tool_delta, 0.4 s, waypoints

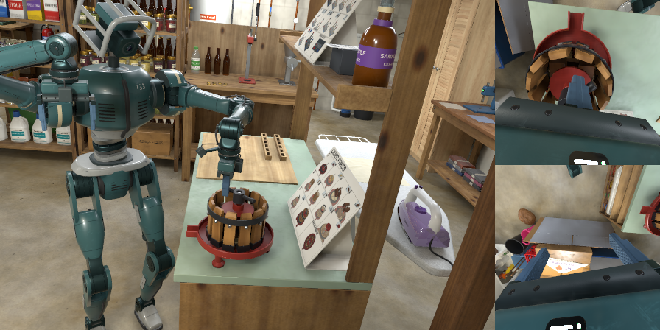R -450 389 1035, 0 100 0, 94 0 34, 110. L -14 593 1111, 0 100 -1, 10 1 99, 0. Base. Camera 798, 4 41 91, 100 -9 0

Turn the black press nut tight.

R500500500 L485525500 B500500500
